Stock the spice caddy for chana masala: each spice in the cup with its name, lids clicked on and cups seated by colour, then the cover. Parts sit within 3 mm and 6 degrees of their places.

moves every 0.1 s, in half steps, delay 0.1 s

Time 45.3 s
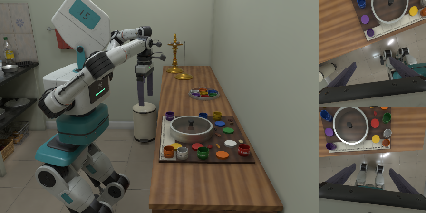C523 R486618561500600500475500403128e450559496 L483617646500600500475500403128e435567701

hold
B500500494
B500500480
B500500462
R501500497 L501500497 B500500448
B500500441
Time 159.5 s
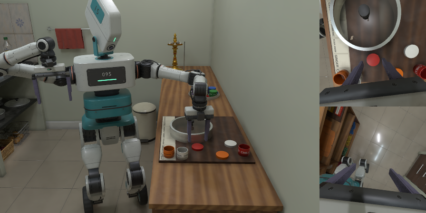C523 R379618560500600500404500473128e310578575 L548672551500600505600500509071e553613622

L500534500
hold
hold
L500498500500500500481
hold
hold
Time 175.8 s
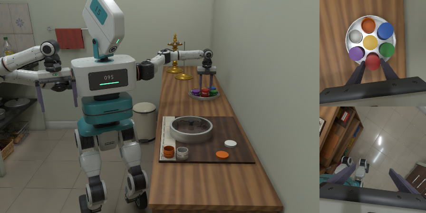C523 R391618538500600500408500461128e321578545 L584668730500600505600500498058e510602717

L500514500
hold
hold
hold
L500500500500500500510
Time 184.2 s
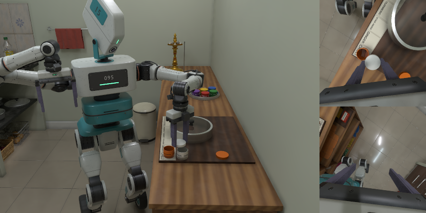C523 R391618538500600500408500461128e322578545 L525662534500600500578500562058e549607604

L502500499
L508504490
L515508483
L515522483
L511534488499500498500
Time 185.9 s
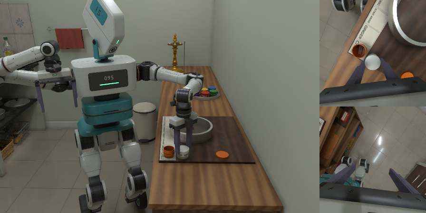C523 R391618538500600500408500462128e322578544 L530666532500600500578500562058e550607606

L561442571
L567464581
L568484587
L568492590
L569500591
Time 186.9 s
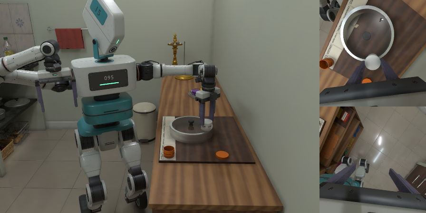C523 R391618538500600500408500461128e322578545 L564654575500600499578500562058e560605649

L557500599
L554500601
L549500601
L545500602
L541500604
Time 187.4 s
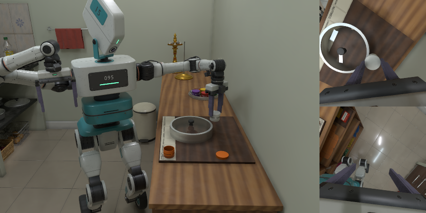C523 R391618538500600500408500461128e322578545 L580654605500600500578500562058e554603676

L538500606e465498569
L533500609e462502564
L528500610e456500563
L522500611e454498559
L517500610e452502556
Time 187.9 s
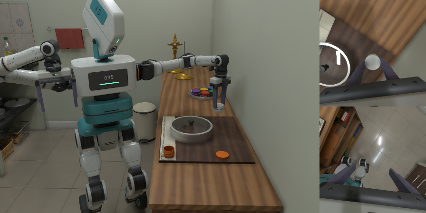C523 R391618538500600500408500461128e321578545 L589654635500600500578500562058e542602694

L511500611e448492553
L507500613e446482550
L502500612e446484546
L497500613e449494539
L493500613
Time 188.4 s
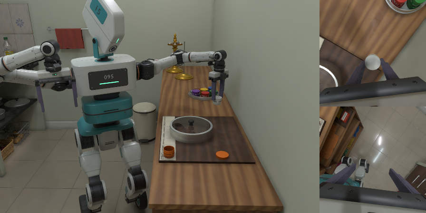C523 R391618538500600500408500462128e321578545 L591654665500600499578500562058e528600707

L487498612
L484498611
L480500611e452502525
L477500611e453506522
L474500610e459502518
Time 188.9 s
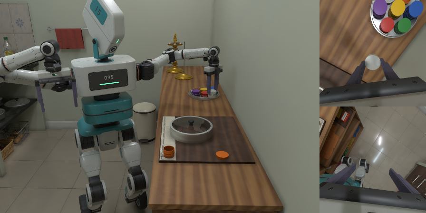C523 R391618538500600500408500461128e321578545 L587654696500600499578500562058e514600715

L472500610e460500515
L469500609e464500513
L468500607e471498511
L466500608e472494508
L465500607e483496506
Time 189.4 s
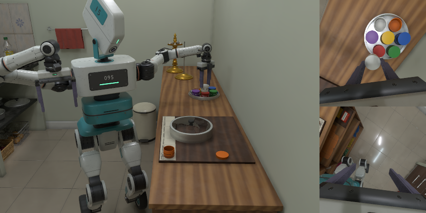C523 R391618538500600500408500461128e321578545 L579654725500600499578500562058e505600719

L464500605
L464500605
L463504603
L470516585
L480524559
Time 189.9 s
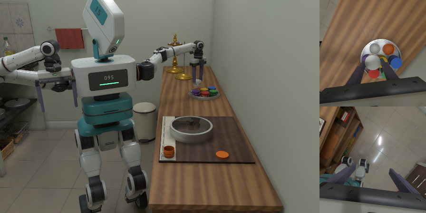C523 R391618538500600500408500461128e322578545 L569655754501600499578500562058e504599719

L493518530
hold
L500500500
hold
hold
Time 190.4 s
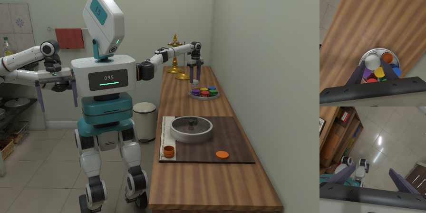C523 R391618538500600500408500461128e322578545 L568658760500600500578500562058e505599718

L507512496
L509526492
L507544493
L503556498
L502550499
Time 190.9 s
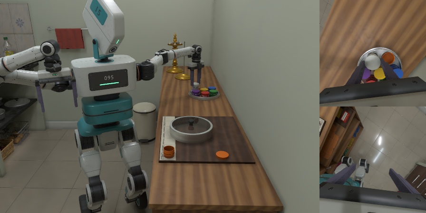C523 R391618538500600500408500461128e322578545 L569665758500600500578500562058e505602719

L502534499
L500516500
hold
hold
L500502500500500500513
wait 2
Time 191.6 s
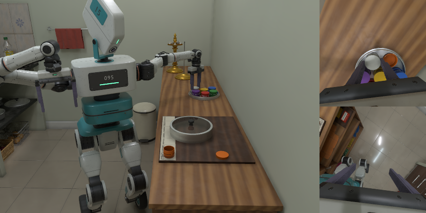C523 R391618538500600500408500461128e322578545 L569671758500600500578500562058e505606719

hold
L500500500
hold
hold
hold
L500496500
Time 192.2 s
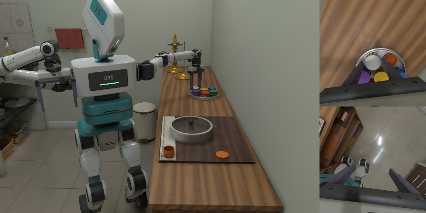C523 R391618538500600500408500461128e322578545 L569672758500600500578500562071e505606719

L501472497
L501450487e497482502
L511458450e487492506
L524480414
L530496394
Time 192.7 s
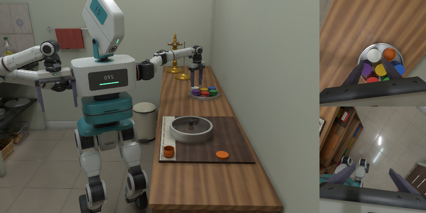C523 R391618538500600500408500461128e322578544 L571663751501600500578499562071e503604719

L530500389
L530500389
L531500391e518506496
L530500389e526508493
L527500389e530506491
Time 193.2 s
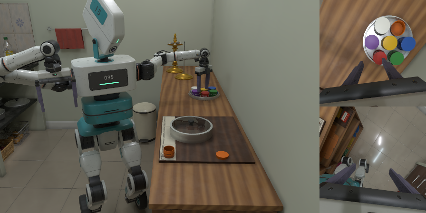C523 R391618538500600500408500461128e321578545 L579663721500600501578499562071e504604719

L526500390e533504489
L526502390e543502485
L524500388e549502481
L520500389e552506477
L518500390
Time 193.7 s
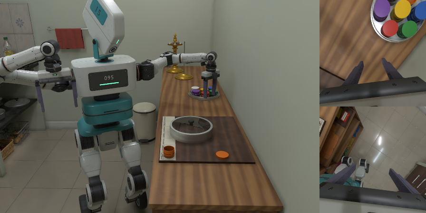C523 R391618538500600500408500461128e322578545 L586663688500600501578499562071e517605714

L518500390
L515500387e557496467
L513500388e558500461
L510500388e558500457
L507500387e559500451
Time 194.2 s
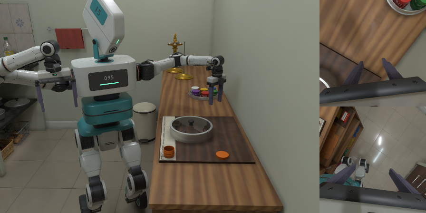C523 R391618538500600500408500461128e322578545 L590663657500600501578499562071e532605704

L505500386e559500447
L505500386e558498442
L501500388e554498436
L498500388
L496500387
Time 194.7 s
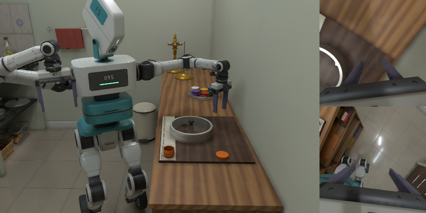C523 R391618538500600500408500461128e322578545 L590663627500600501578499562071e547604687

L493500387
L491500388
L489500389
L487500388
L486500386
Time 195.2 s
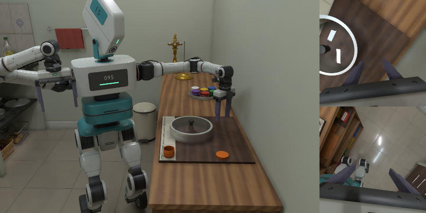C523 R391618538500600500408500461128e322578545 L587663596500600501578500562071e558604664

L484500387e518496404
Re498496501 L482500388e511492404
L481500390
L481498390
L478498389
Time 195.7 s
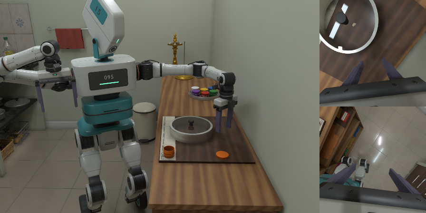C523 R391618538500600500408500462128e321578545 L583663568500600501578500562071e561603642

L476500390
L476500390
L477500392
L480500407
L484500430
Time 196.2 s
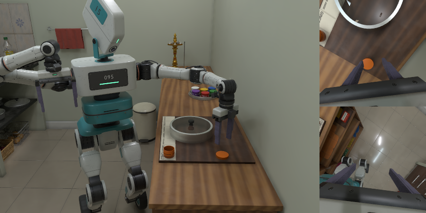C523 R391618538500600500408500461128e321578545 L576663539500600501578500562071e554603612

L493500462
hold
hold
hold
L502532499
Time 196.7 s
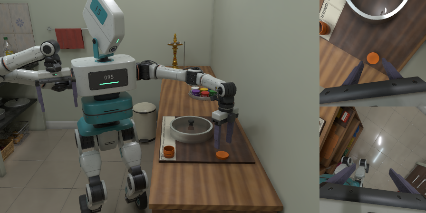C523 R391618538500600500408500461128e321578545 L575663532500600500578500562071e548602602

L503562501
L503570501
L502556499
L500532500
L500512500
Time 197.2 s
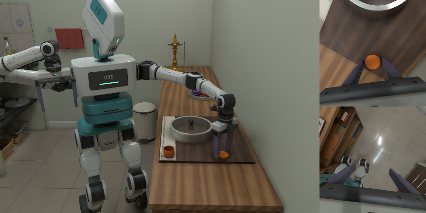C523 R391618538500600500408500461128e321578545 L575677532500600500578500562071e548608602

hold
L500500500500500500481
hold
hold
hold
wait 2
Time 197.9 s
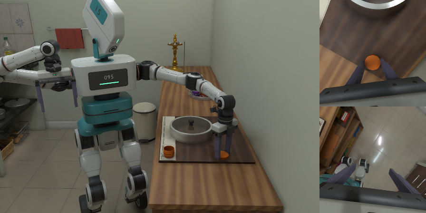C523 R391618538500600500408500461128e321578545 L575678532500600500578500562057e548609602

hold
L500500500500500500491
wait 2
L493474500
L482446502
L453434504
L426440506
L405456507
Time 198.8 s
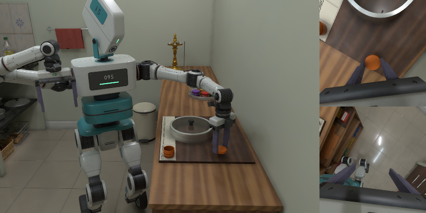C523 R391618538500600500408500461128e321578545 L568667532501600500578500562057e551604606

Re501500502 L395476509e510488520
L391490511
L390498509
L389500508
L389502508
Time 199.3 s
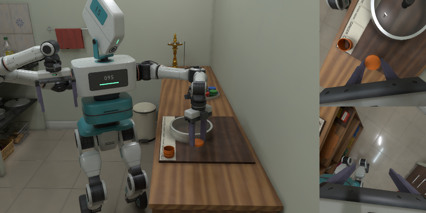C523 R391618538500600500408500461128e321578545 L540662535501600500578499562057e552603608

L389500508499500503500
L394500507
L410500507
L430502506
L460502504
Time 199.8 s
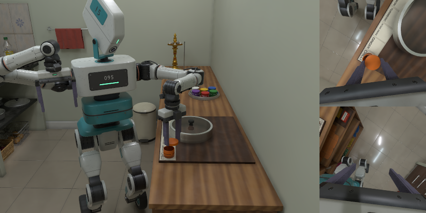C523 R391618538500600500408500461128e321578545 L513662537500600499578500562057e548603602

L487500501
hold
hold
L510504489
L517508482
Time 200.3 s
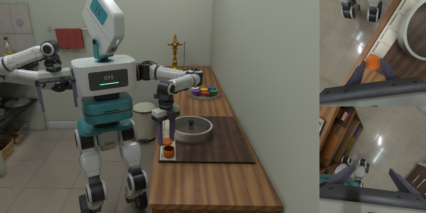C523 R391618538500600500408500461128e321578545 L510662537500600500578500562057e548604602

L515522483
L511534488
L506536494
L503528498
L501524502
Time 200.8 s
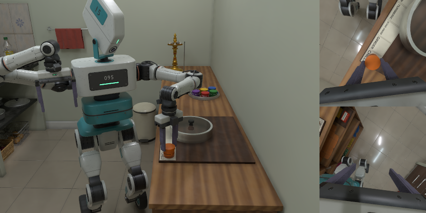C523 R391618538500600500408500461128e321578545 L513669534500600500578500562057e547607601

L501526502
L501526502
hold
hold
L501512502
L501500502502502499500
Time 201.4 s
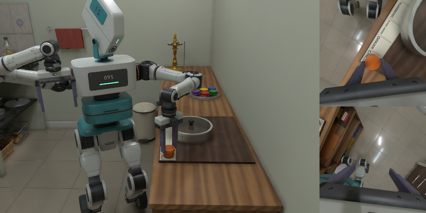C523 R391618538500600500408500461128e321578545 L513670534500600499578501562057e547607601

L501484502500516500500
L501470502500530500500
L500462500500536500500
L500466500501534502500
L500478500501522502500
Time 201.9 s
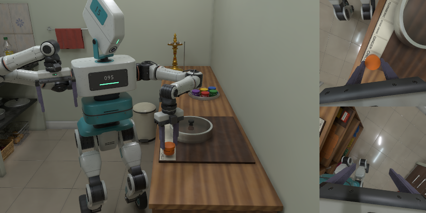C523 R391618538500600500408500461128e321578545 L513664534500600500590500544057e547604601

hold
hold
hold
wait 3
L500502500
hold
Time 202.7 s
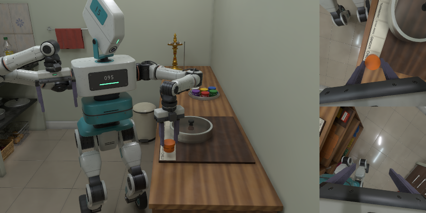C523 R391618538500600500408500461128e321578545 L513662534499600500592501538057e547604600

hold
hold
B496500500
B485500500
L498498501499500498500 B470500500
L498496504 B456500499
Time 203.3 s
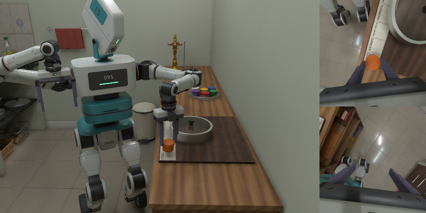C523 R390618541500600500408500462128e320578547 L511663537499600501592501538057e546604603

B447500499
B444500500
B446500500
B453500500
B465500499
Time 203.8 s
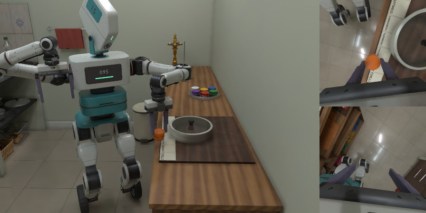C523 R378618570500600500408500462128e308578577 L499662566500600499592500538057e534604632

B481500500
hold
hold
hold
hold
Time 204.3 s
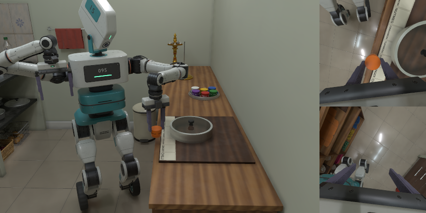C523 R376618574500600500408500462128e306578581 L497662570500600500592500538057e532604637

hold
hold
L506478513500502500500
L514456534500504500500
L528458563500504500500
L538476587500506500500
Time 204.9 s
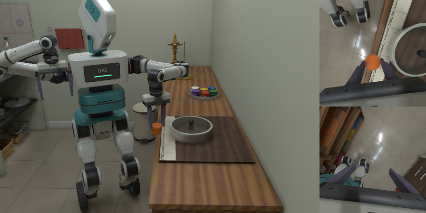C523 R376618574500600500408500462128e306578581 L499656575500600499593500536057e536601643

L544490600501506502500
L546496603503506501500
L546500603503506501500
L546502603503506501500
L544502605503506501500
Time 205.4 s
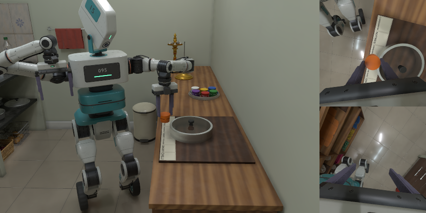C523 R376618575500600500408500462128e306578581 L511654602500600499595500531057e545602672

L544500605502506499500
L546500603502508499500
L546500603503508501500
L545500602503506501500
L545500602502506499500
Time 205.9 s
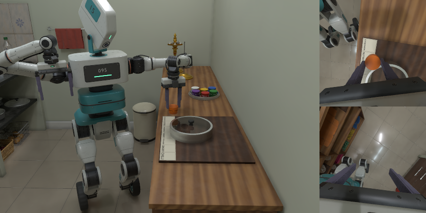C523 R376618575500600500408500462128e306578581 L524654630500600499597500525057e541603705

L545500602500506500500
L546500603501506502500e444508606
L546500603503506501500e437512596
L545500602502506499500e430502584
L543500603502506499500e424480578
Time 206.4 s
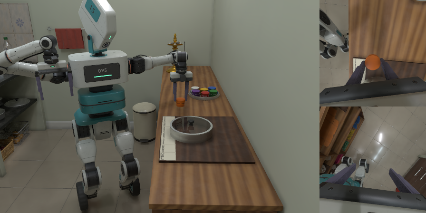C523 R376618575500600500408500462128e306578581 L536654658499600499598501519057e525604733

L546500603502506499500e421470570
L545500602502506499500e422468560
L545500602502506499500e430474546
L546498603502506499500e440484535
L547498602502508499500e450494526
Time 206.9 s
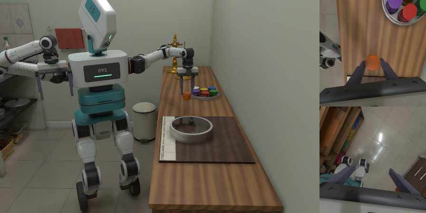C523 R376618575500600500408500462128e306578581 L548654686499600500599501514057e505598748

L545500602502508499500e459504521
L545500602502506499500
L545500602500506500500
L545502602502506499500
L545500602502506499500
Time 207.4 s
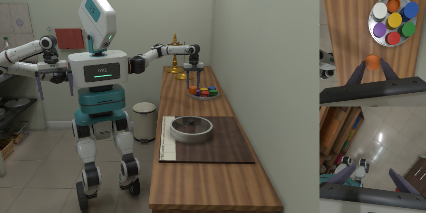C523 R376618575500600500408500462128e306578581 L561654714499600499600501508057e497598752

L546500601502508499500e500502500
L546500601502508499500e510506496
L546500601502506499500
L546500601502506499500
L546500601502506499500
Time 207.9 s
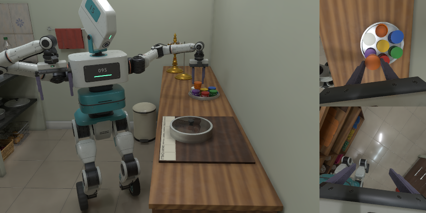C523 R376618575500600500408500462128e306578581 L573654742499600499600501502057e501598751

L546500601502508499500
L547504598503508498500
L539516577503506498500
L527524554
L515518528
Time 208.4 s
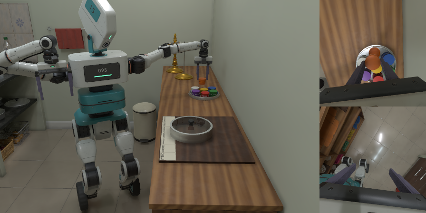C523 R376618575500600500408500462128e306578581 L584657766499600499600501496057e514597742

L507506507502502499500
hold
hold
L502500499
hold
